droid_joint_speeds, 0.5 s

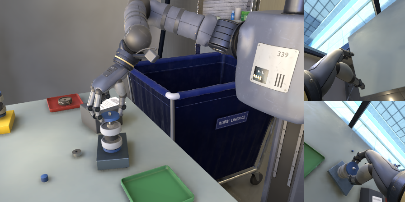R joints 116 52 -115 120 66 -65 75, 525 -191 149, 0 0 -100, 100 2 0, 44, tips 15 16 124, 24 75 125, 6 74 125, -10 42 56, -22 42 51. L joints 41 64 -6 122 67 -103 31, 466 363 229, 0 0 -100, -100 0 0, 96, tips 15 12 123, 21 -106 124, 4 -106 125, -13 -107 122, -28 -104 102. Torso joints 632. Base. Camera 764 430 465, -48 -79 -39, -85 52 -1

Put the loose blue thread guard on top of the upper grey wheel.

[-0.08, 0.00, -0.02, 0.01, -0.10, 0.03, 0.05, 0.70, 0.000, 0.000, 0.000, 0.000, 0.000, 0.000, 0.000, 0.000, 0.000, 0.000, 0.000, 0.000, 0.000, 0.000, 0.000, 0.00, 0.00, 0.00, 0.00, 0.00, 0.00, 0.00, 0.00, 0.000, 0.000, 0.000, 0.000, 0.000, 0.000, 0.000, 0.000, 0.000, 0.000, 0.000, 0.000, 0.000, 0.000, 0.000, 0.000, 0.000, 0.000, 0.000]
